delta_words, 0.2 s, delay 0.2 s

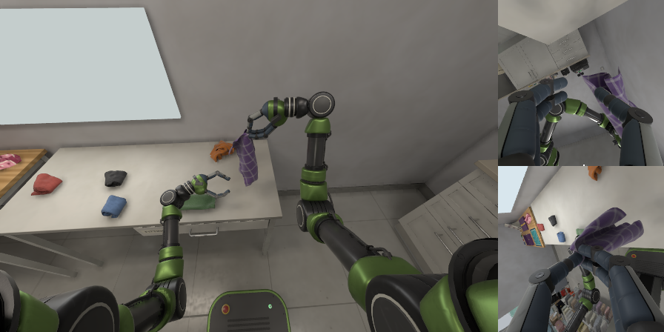R 8 386 500, -68 73 8, 73 68 -9, 0, tips 0 -6 145, 12 5 147, -12 6 146. L -101 641 446, 98 16 8, 2 -51 86, 40, tips 0 29 145, 12 -28 146, -12 -28 146. Base. Head -3 49. Camera 1600, 0 75 66, 100 0 0

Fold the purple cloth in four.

R right 1 up 18 ccw 2 open 1t500512495i500490495m500491496 L right 20 up 14 near 1 tipnear 11 ccw 3 tipright 11 open 1t500500500i500500500m500499500 B500500500 E499501
